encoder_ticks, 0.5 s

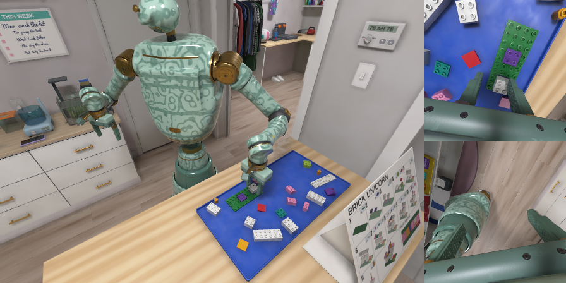R joints -8 48 5 145 161 165 145, 241 -336 148, -3 0 -100, 0 -100 0, 110. L joints -11 46 9 120 92 -126 28, 296 404 73, 0 1 -100, -53 -85 -1, 44. Torso joints 374. Base. Camera 825 427 686, -76 -27 -60, -32 95 -3
1958,2589,2107,3697,3880,3924,3696,110,1919,2571,2154,3411,3097,619,2363,44,374,0,0,2048

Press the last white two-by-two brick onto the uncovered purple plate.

1956,2587,2108,3697,3878,3922,3695,110,2219,2521,1991,3153,3052,604,2497,44,374,0,0,2048
